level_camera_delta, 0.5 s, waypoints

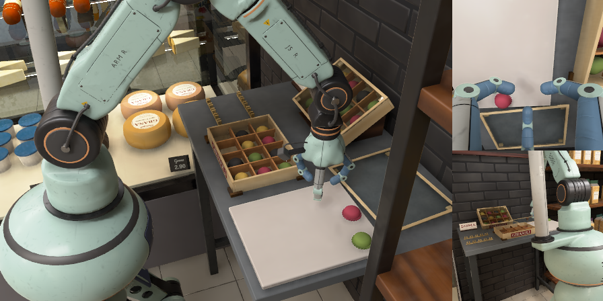R 167 685 732, -1 100 0, 29 1 96, 45, tips 0 -30 132, 27 15 132, -27 15 133. Base. Camera 732, -4 61 79, 100 7 0

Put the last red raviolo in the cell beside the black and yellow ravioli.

R564518451500502500501t500500500i499499500m500500500 B500500500
